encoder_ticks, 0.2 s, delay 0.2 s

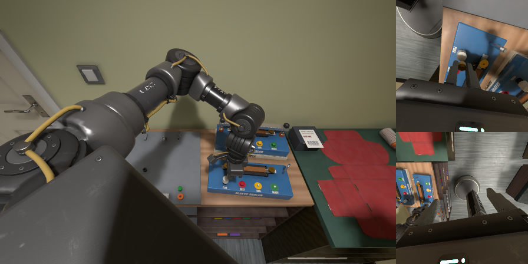R joints 153 42 -119 129 -75 45 -151, 370 -291 1365, 0 0 -100, -61 -79 0, 110. L joints 83 22 -109 108 -71 -12 123, 445 161 970, -1 1 -100, 78 62 0, 19. Torso joints 902. Head 40 49. Camera 111 49 1595, 51 42 -75, 64 -77 0
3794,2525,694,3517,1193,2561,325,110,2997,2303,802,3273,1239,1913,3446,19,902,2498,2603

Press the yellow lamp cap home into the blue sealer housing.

3793,2526,693,3517,1194,2561,324,110,2975,2145,822,3039,1243,1964,3391,13,902,2498,2603
